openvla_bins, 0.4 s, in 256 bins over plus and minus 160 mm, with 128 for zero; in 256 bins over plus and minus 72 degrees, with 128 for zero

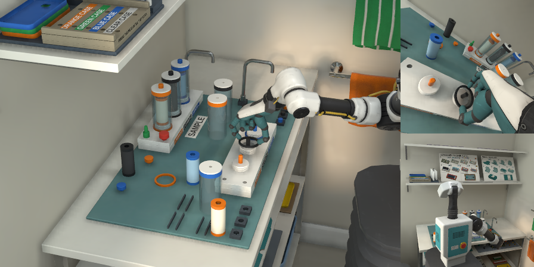R 139 19 1899, -1 86 50, -90 -23 38, 31, tips 16 15 114, 17 78 115, 7 45 63, -10 43 56, -22 42 51. Base. Camera 1889, -1 -86 -51

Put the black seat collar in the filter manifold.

127 128 128 128 128 128 42 128 128 128 128 128 128 128 128 128 128 128 128 128 128 128 128 128 128
